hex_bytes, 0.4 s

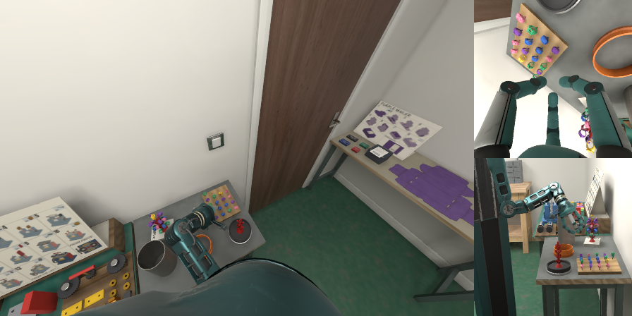R -139 718 318, -6 89 46, -82 22 -53, 25, tips 0 -21 153, 18 10 152, -18 10 152. Base. Head 20 47. Camera 880, 0 73 68, 100 0 0

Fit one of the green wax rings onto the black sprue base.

74D74B9436948566C0D40800800800800800800800800800800800800800800
